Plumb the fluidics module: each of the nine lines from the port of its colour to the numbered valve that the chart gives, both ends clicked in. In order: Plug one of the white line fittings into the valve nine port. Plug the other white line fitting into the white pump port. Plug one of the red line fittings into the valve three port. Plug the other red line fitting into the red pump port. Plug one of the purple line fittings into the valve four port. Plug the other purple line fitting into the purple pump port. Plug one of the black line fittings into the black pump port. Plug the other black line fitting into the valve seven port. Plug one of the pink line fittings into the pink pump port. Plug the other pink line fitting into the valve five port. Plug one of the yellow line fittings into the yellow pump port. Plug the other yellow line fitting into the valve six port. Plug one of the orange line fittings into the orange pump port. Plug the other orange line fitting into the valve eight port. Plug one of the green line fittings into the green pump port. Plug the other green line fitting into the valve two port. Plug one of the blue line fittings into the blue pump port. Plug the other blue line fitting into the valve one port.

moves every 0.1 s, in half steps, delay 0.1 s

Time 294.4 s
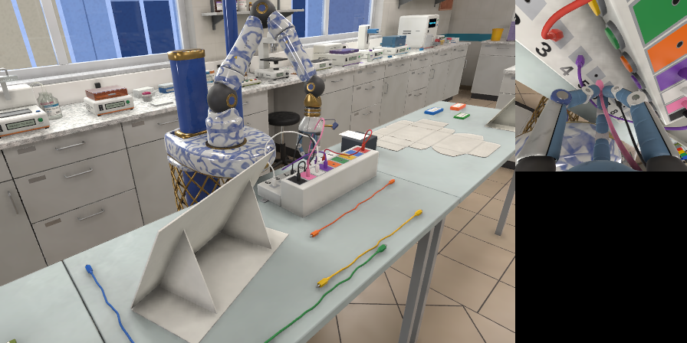C526 R541625541491598483459481411005t500489645i508507647m493508647e505502585

Rt500501501i497495499m502495498
R500498500
hold
Rt500498502i500496500m501496500
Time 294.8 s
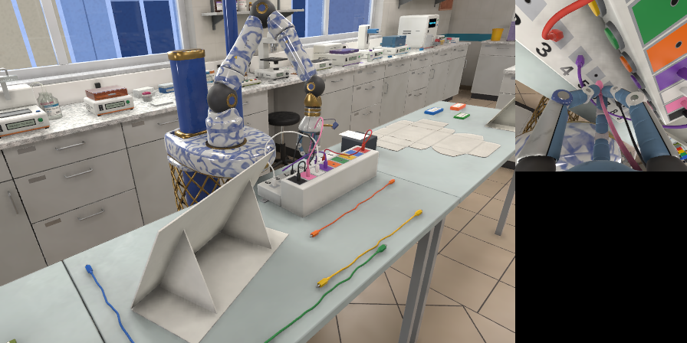C526 R542625541491598483459481411004t500489646i507506647m493506647e504502585

Rt500498502i500495499m501495500
Rt500498501m502494499
Rt500501500i499497498m503496499
Rt500503498i498499498m504498498
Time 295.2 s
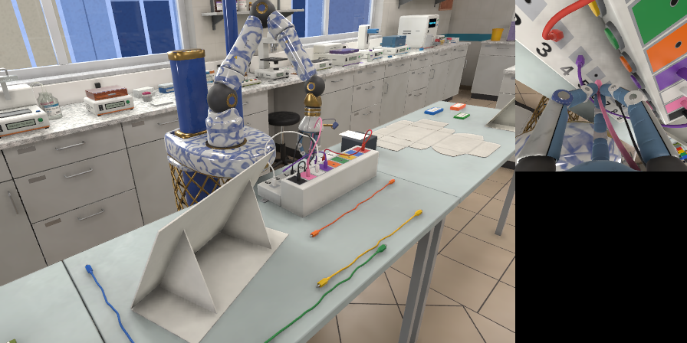C526 R542625542491598483459481411005t500486648i508502647m492502647e504502585

Rt500506496i497502498m505500497
hold
hold
hold
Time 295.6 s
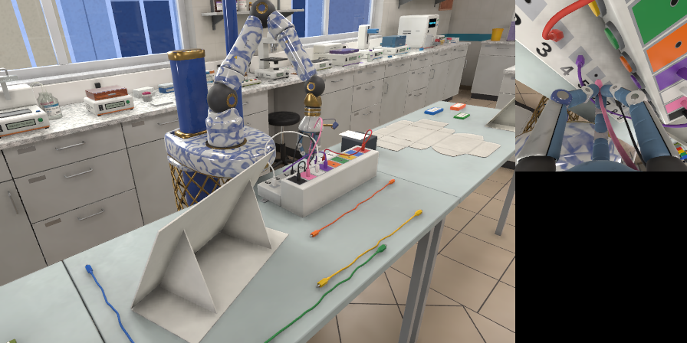C526 R542625542491598483459481411003t500488646i508504646m493504647e504502585

R502500498507500493500
R505502497515500489500
R503506496512500490500
R500510498
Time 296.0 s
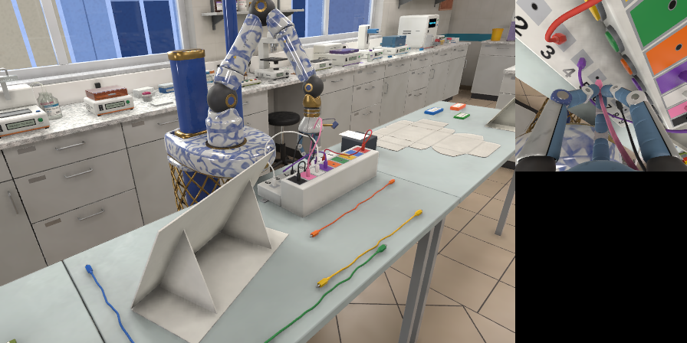C526 R542625541496599489458489410003t500488646i508504646m493504647e504500581

R496512501
R494514499
R494512499
R496510499
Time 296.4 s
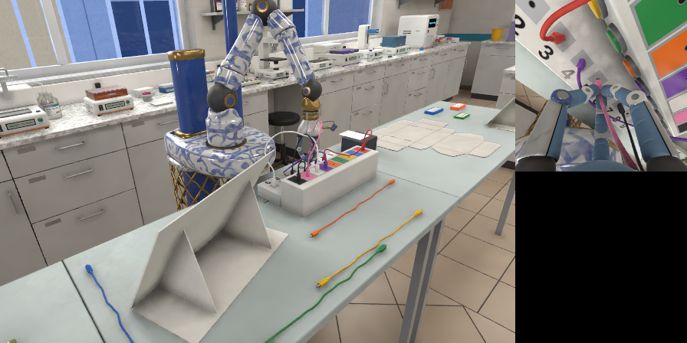C526 R541628541497599490458490410003t500488646i508504646m493504647e505500579

R500510502
R502512502502500502500t500500501i499500501m500499500
R502510500t500499502i497498500m499499500
R502506500i496497500
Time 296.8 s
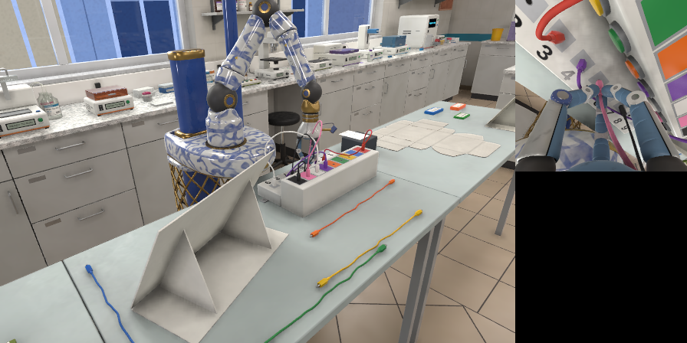C526 R541630542496599491458490410004t500488646i508505647m493505647e507501579

Rt500500502m499498500
Rm500497500
Rt500502500i497497499m501497500
R500504498
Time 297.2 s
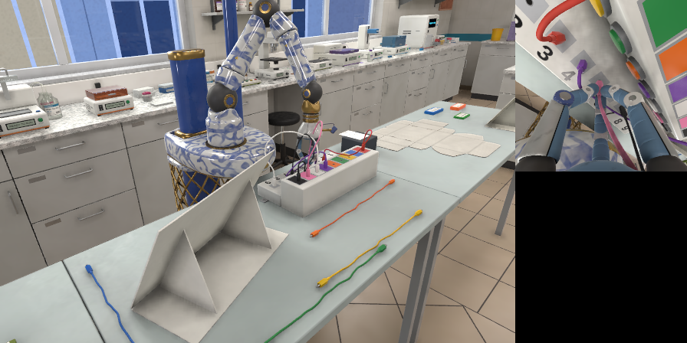C526 R541630542496600491458490410004t500487648i506504647m491504647e508501578

Rt500506497i497498498m504499498
Rt500510496i491494495m509496495
R502502498t500510496
Rt500509496m509495495
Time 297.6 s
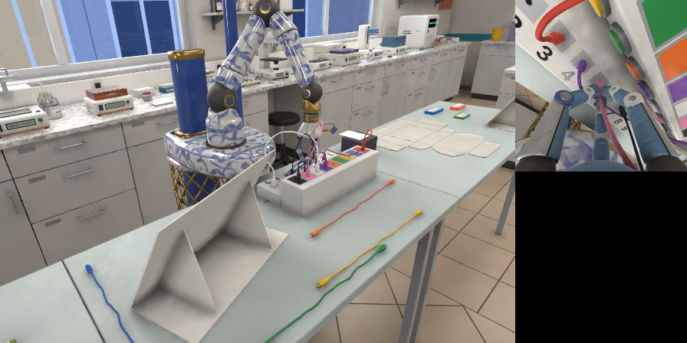C526 R542630542496600491458490410002t500489648i506505647m492505647e508502578

Rt500510495i490493493m510494494
R500502498t500511495i489492493m511493494
Ri488491492m512493493
Rt500512494i487491491m513492492
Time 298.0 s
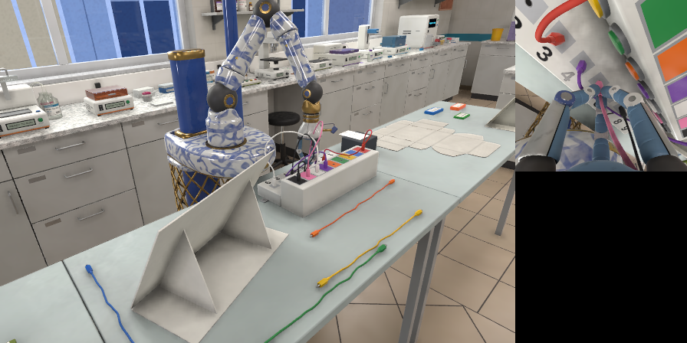C526 R542630542496600491458490410002t500490648i505505647m493505647e508502578

Rt500513493i486490490m514491491
Rt500514493i485489490m515491490
Rt500514492i484489488m516490489
R500504498t500515492i483488488m517490489
R498510498t500516492i482488487m518489488
R498516500t500517491i481487486m519488487
R500522500t500517490i481486485m520488486
